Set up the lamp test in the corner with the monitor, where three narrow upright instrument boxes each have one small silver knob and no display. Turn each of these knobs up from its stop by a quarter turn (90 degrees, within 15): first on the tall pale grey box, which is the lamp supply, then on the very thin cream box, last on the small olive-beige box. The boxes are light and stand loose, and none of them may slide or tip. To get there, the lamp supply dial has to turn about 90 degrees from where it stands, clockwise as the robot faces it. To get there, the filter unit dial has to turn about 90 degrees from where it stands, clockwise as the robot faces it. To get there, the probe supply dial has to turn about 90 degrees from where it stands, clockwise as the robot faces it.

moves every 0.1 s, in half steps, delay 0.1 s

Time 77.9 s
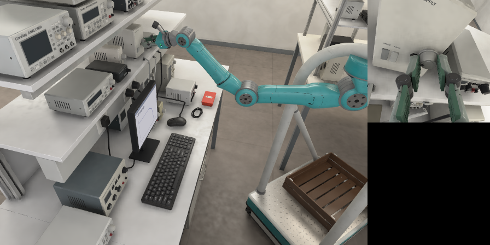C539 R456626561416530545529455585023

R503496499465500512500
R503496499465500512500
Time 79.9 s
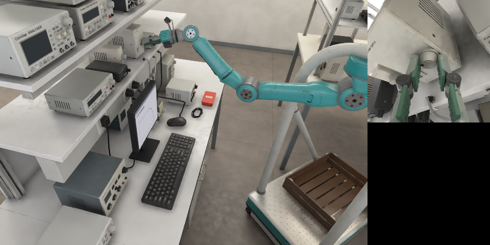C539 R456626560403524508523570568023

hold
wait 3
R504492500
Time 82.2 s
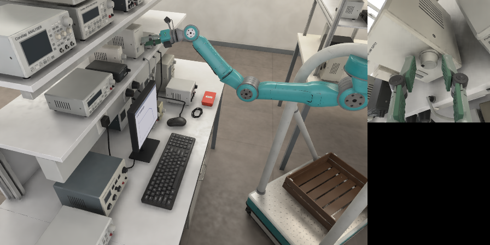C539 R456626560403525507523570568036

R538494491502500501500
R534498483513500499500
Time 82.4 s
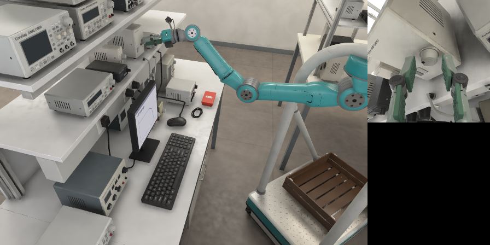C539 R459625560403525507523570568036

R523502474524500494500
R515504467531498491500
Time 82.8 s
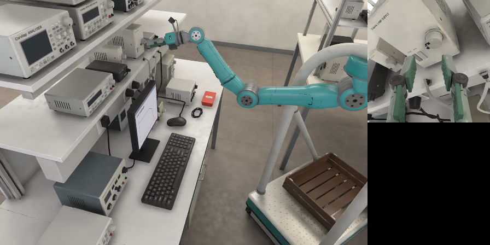C539 R463626554405528511525554580036

R505504470536498490500
R502500468536498490500
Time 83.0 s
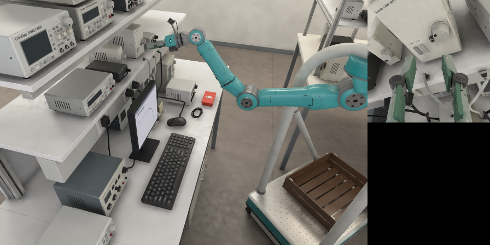C539 R464628551406529515527542587036

R500498468536498490500
R497500469535498492500
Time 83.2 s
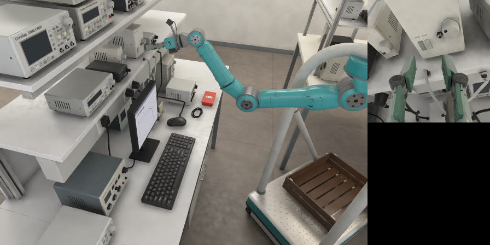C539 R463628548407531518527528592036

R494498470535498492500
R493498469533498491500
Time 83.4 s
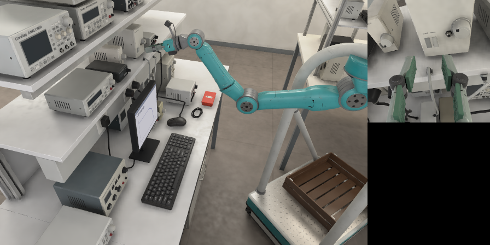C539 R463628544407531521527515595036

R493498469534498490500
R492498471536498490500
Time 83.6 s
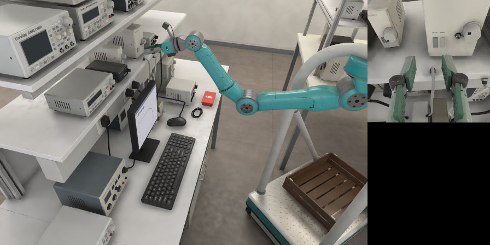C539 R461628541408532525526501596036

R492496471535498492500
R492496471535498492500
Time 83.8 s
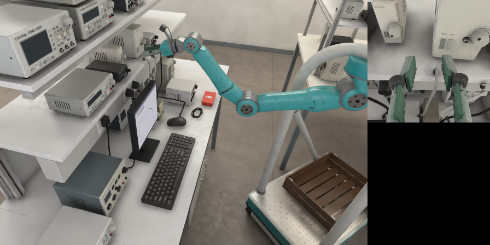C539 R460629538409531528525487596036

R491498473535498492500
R491498473535498492500
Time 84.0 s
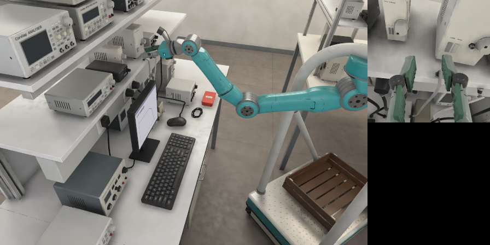C539 R459629535410530532524473593036

R489498472536498490500
R490498470536500490500
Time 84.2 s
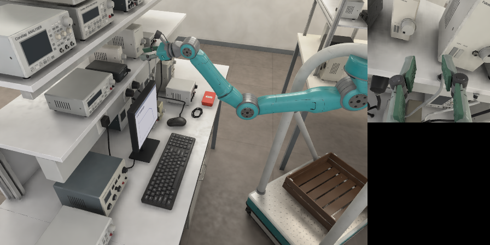C539 R457629532411529535521459589036

R490498470535500492500
R492498471533498493500
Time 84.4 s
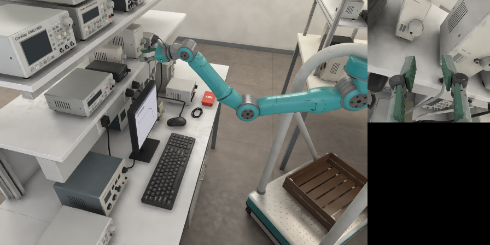C539 R456629528412527539519447582036

R493498474529498492500
R495498481522500493500
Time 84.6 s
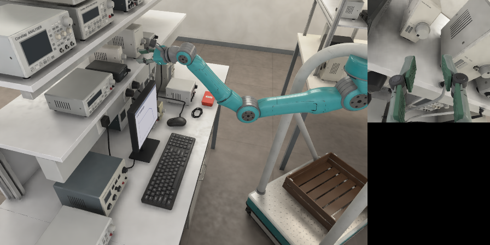C539 R454629526412525541517436575036

R499496487515500495500
R503496493
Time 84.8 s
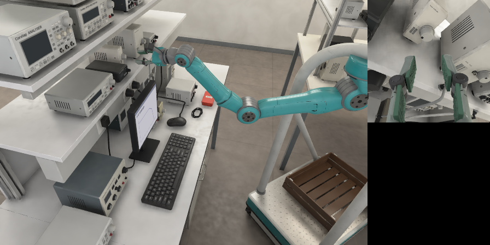C539 R453629524413524543515431570036

R503496499502500501500
hold
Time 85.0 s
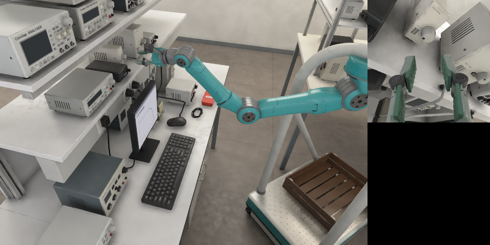C539 R453629523413524543515429569036

hold
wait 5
R484500509
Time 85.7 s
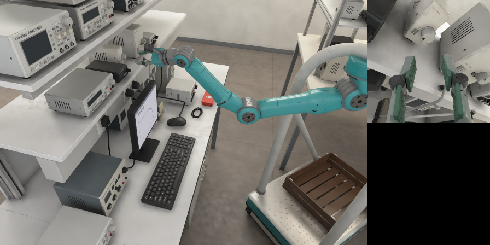C539 R453629523413524543515429569036

R462504515
R452504518
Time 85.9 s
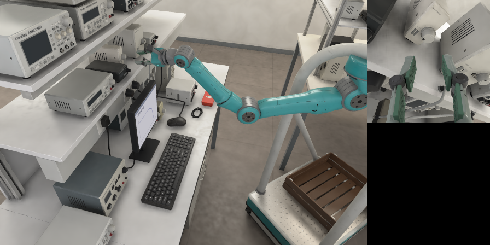C539 R451630524413524543515429569036

R453502516
R460502515
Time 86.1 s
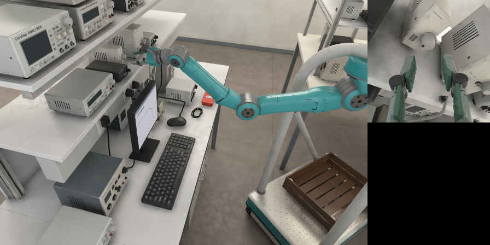C539 R446631526413524543515429569036

R469502509
R479500505
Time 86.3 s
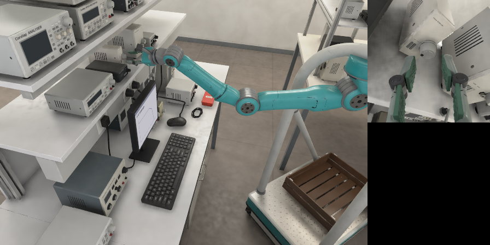C539 R441631528413524543515429569036

R489496502
R497496501
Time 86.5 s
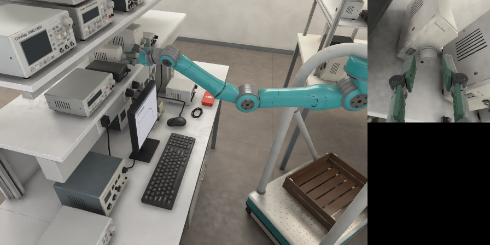C539 R438632529413524543515429569036

R502496501
hold
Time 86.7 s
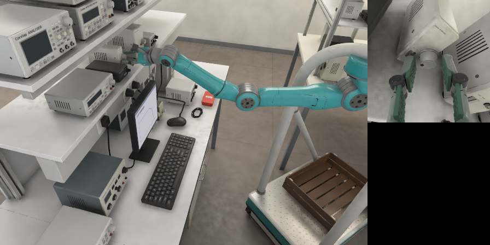C539 R437632529413524543515429569036

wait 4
R503496497
hold
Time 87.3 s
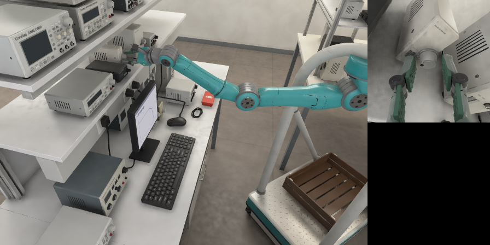C539 R437632529413524543515429569036

hold
hold
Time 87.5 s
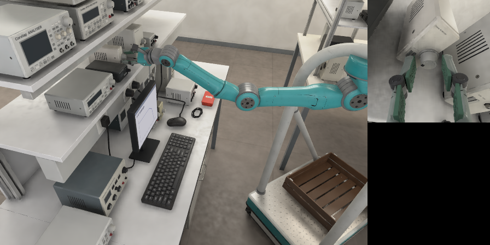C539 R437632529413524543515429569036

R504496500500500500484
R504494500
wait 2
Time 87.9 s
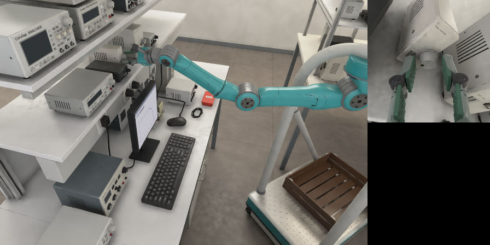C539 R437631529413524543515429569036

hold
hold
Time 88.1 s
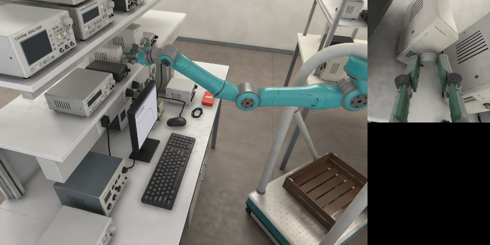C539 R437631529413524543515429569023

R503496499500500500495
hold
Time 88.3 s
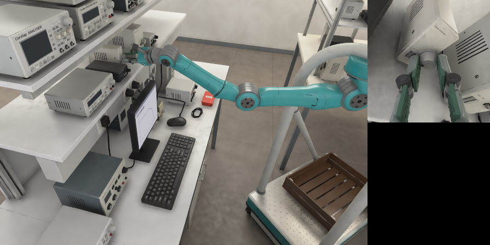C539 R437631529413524543515429569023

hold
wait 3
R504496501495500502500
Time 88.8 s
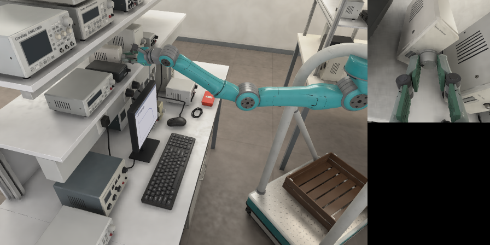C539 R437631529413524543515429569023

R504496500486500503500
R504496500479500505500
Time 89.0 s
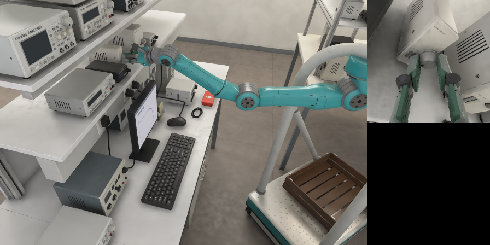C539 R437631529413525542515432571023

R504496501474500505500
R504496501470500506500
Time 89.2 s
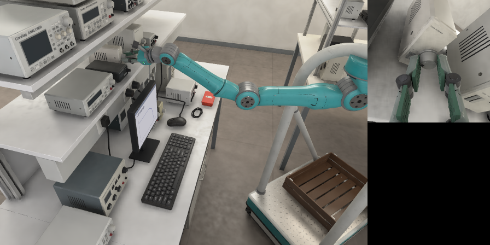C539 R437631529412527540516438577023

R504496500465500508500
R503496499465500508500
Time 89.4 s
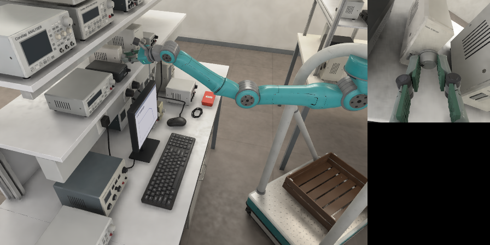C539 R437631529412530536518449584023

R503496499465500508500
R504496500463500507500
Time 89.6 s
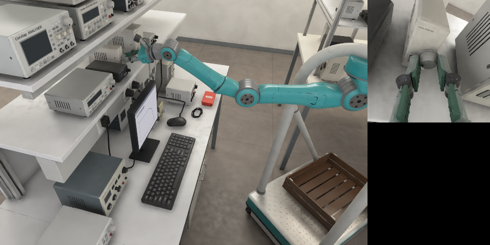C539 R437631529411532532519462590023

R504496500462500509500
R504496500465500508500
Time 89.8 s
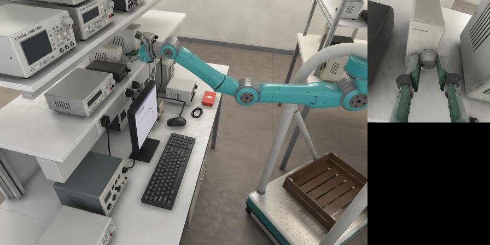C539 R437631529410533527520476595023

R504496500465500508500
R504496500463500507500
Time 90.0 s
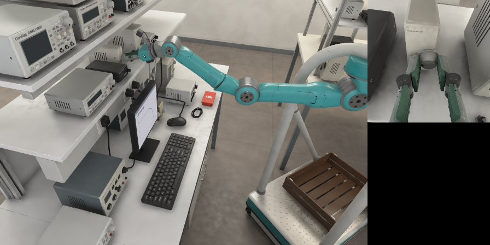C539 R437631529409534523520490597023

R504496500463500507500
R504496500465500508500
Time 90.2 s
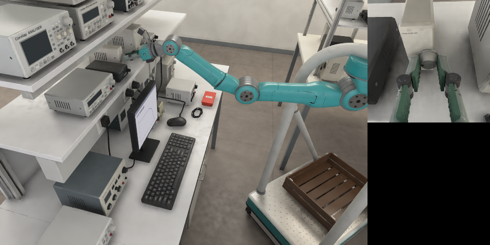C539 R437631529408534518521505598023

R504496500465500508500
R503496499465500508500
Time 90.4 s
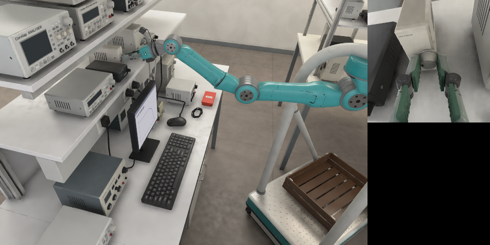C539 R437631529407534514520515597023

R503496499463500507500
R504496500462500509500
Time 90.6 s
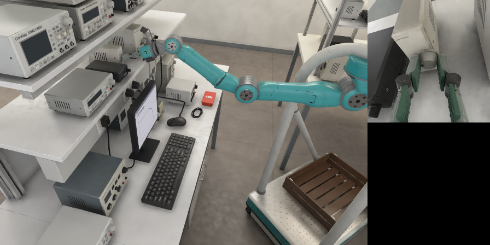C539 R437631529406532508519532593023

R504496501465500508500
R504496501466500506500
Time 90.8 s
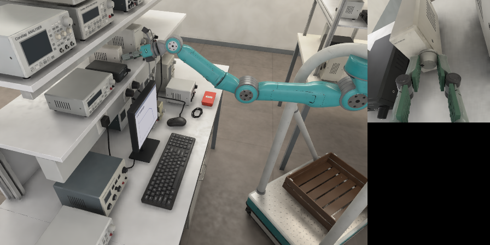C539 R437631529405530504518546587023

R503496499467500507500
R503496499474500507500
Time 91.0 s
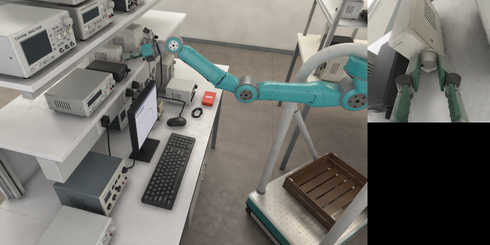C539 R437631529404528500517558580023

R503496499479500505500
R503496499486500503500
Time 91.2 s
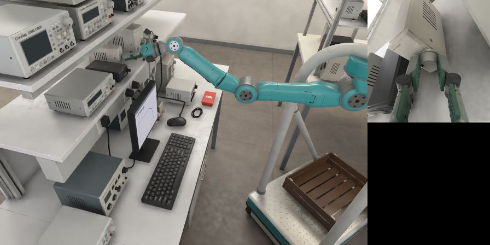C539 R437631529403526497515565574023

R504496500490500503500
hold
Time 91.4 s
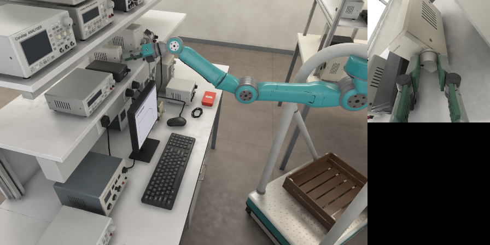C539 R437631529403525496515568571023

hold
R504496500500500500513
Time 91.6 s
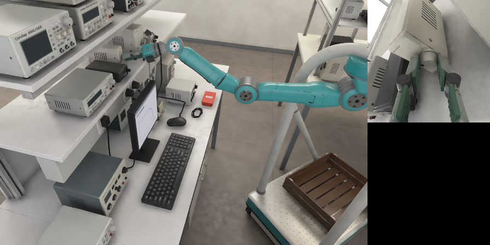C539 R437631529403524496514570570023

hold
hold
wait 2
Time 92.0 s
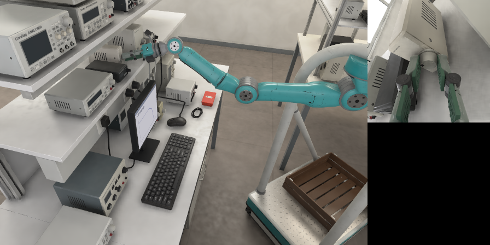C539 R437631529403524496514570570023

hold
hold
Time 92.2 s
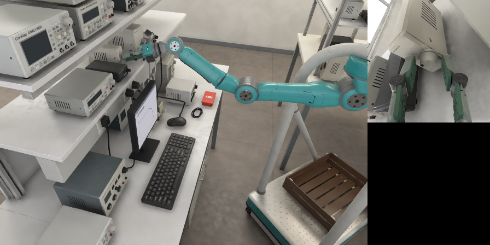C539 R437631529403524496514570570036

hold
R522490500
R539486500502500501500
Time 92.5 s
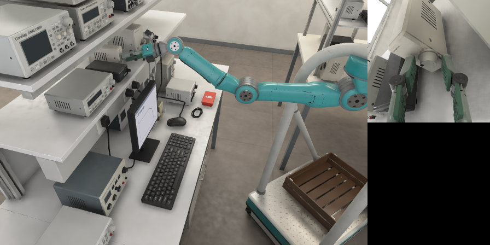C539 R437632529403524496515570570036

R546486492513500501500
R550486483523502500500
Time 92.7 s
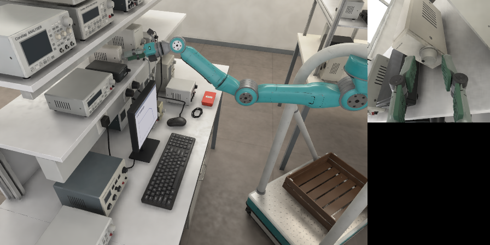C539 R441630529403524496515570570036

R554490478532504500500
R557496479535504499500
